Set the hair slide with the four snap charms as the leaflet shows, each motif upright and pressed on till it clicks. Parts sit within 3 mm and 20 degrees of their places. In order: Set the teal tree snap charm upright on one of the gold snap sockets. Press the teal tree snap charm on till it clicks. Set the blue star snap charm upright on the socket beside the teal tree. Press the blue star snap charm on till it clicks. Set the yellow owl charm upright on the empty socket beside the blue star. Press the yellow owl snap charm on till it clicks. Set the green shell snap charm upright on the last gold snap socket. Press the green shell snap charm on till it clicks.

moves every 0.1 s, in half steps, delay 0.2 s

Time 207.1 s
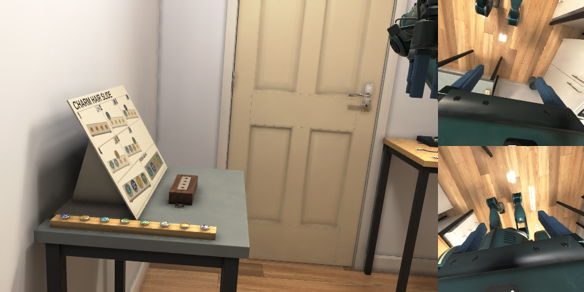C513 R618516475500600500503500600110e637480545 L588514409501600501497501400110e638475355

hold
B503501497
B511504487
B522507475
B533510462
B543512452
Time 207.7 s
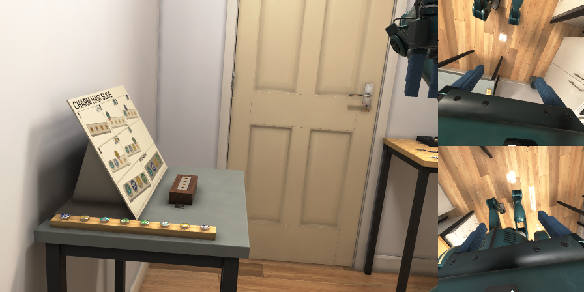C513 R615516477500600500506500600110e637480546 L583514411500600501494501400110e630475356

B551515443
B557516436
B560517432
B562517429
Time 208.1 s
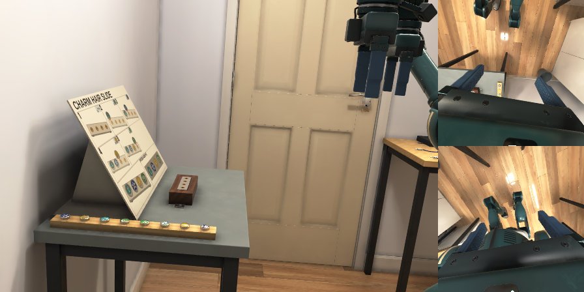C513 R598516483500600500523500597110e632480548 L556514424501600501477501403110e594475361

B562516429
B560516432
B556515437
B550514443
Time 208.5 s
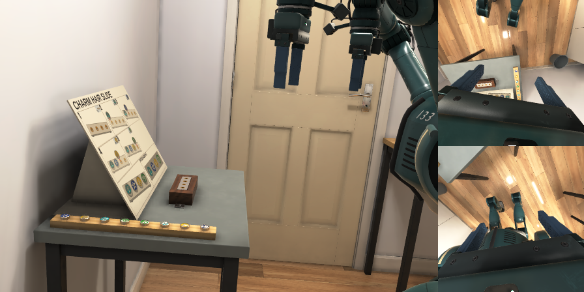C513 R580516496500600500543500590110e627480551 L526515447501600500457501410110e550475378

B542512452
B532510463
B522507475
B511504487
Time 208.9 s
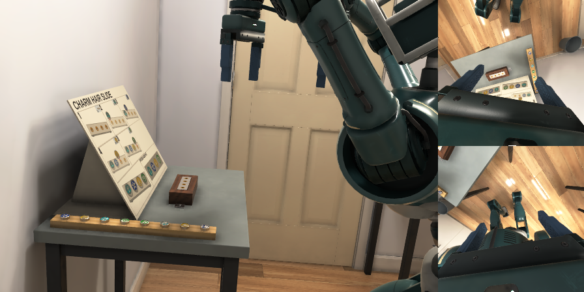C513 R569516506500600500556500583110e624480555 L508515466501600500444501417110e522475394

hold
hold
hold
hold
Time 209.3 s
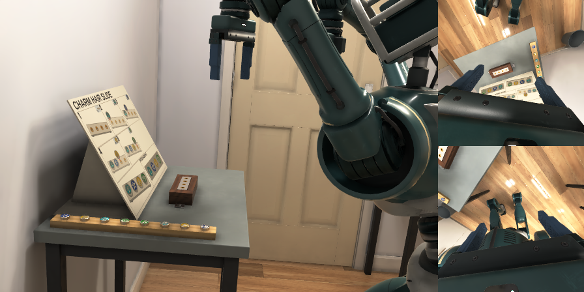C513 R568516508500600500558500581110e623480555 L507514469501600500442501419110e518475397

L498502499500498500460
L493510492500492500460e489510492
L483520483499486502460e479520485
L471536471500476500460
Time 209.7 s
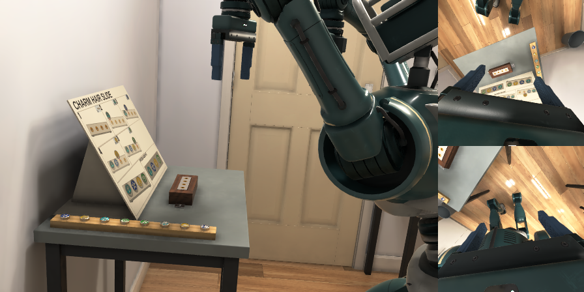C513 R568516508500600500558500581110e623480555 L506515469501600500444501417096e517476396

L463550463500464500460e474534464
L456562458500456500460e469542458
L453572456500454500465e467552454
L453580456500452500500e470556456
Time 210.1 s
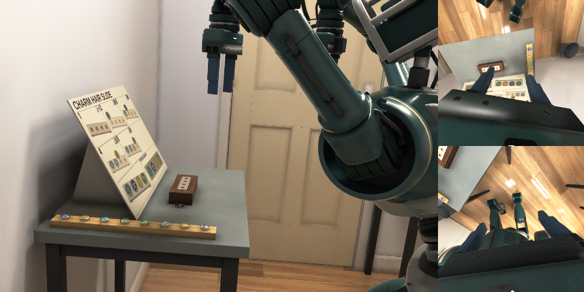C513 R568516508500600500558500581110e623480555 L498526461501600500466500406060e511483389

L458584456500452500500e476552458
L460586460500452500500e477556461
L461588462500452500500e478560462
L461594462499452502500e479566465
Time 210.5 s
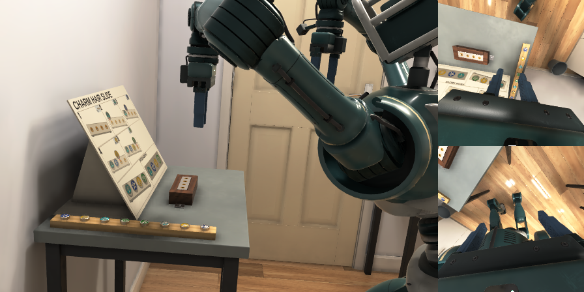C513 R568516508500600500558500581110e623480555 L489544452501600500502500400034e505495379

L463598466500452503500e482568467
L466602468502452501500e485570469
L468602469500454500500e488566476
L475592474500460500500e493552482
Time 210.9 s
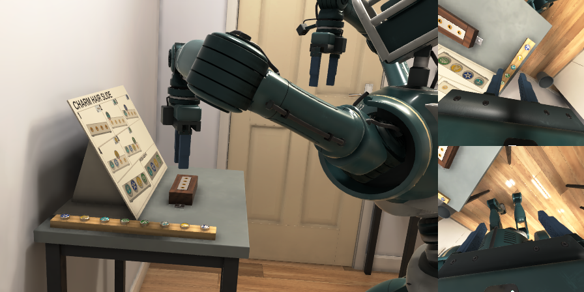C513 R568516508500600500558500581110e623480555 L482563445500600500534500406034e502506373

L480578480500466500500
L487554488499476502500
L492534491499486502500
L498514496502494501500
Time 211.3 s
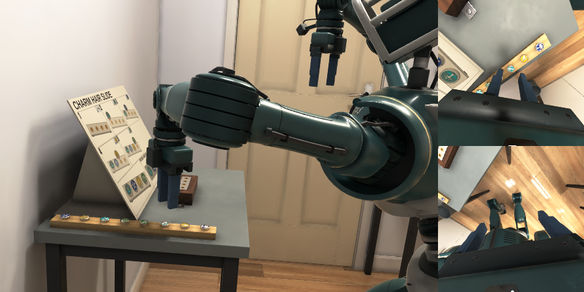C513 R568516508500600500558500581110e623480555 L477583439500600500561499421034e500519369

hold
hold
L499500502
hold
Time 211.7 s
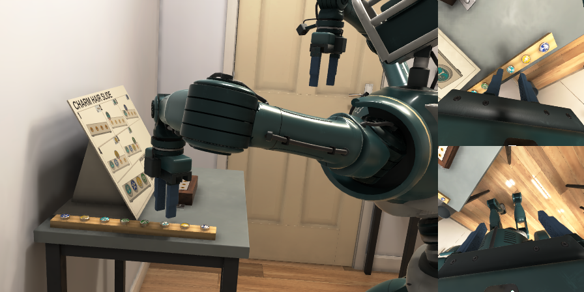C513 R568516508500600500558500581110e623480555 L476584439500600500563500422034e500520369

L500500500
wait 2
L500508500
L500516500
L502524501500502500500
L502526501
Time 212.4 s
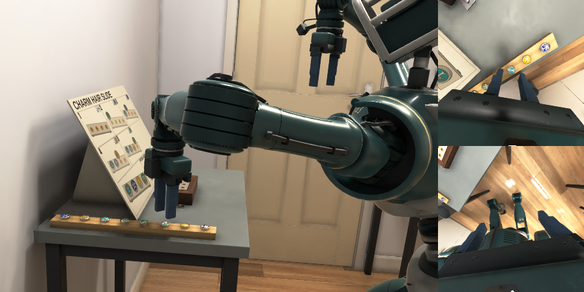C513 R568516508500600500558500581110e623480555 L476586439500600500563500422034e500520369

L500522500
L499516502
L500510500e497510500
L500506500e498512499
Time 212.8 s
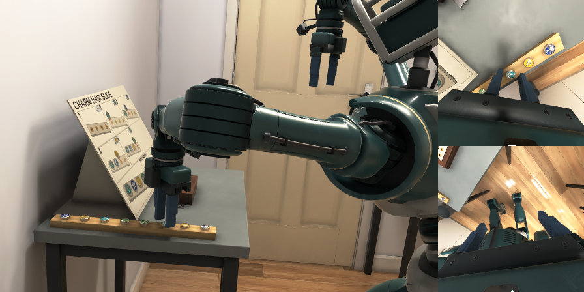C513 R568516508500600500558500581110e623480555 L476590439500600500562500422034e499521369

Le500510497
hold
hold
L500500500500500500466
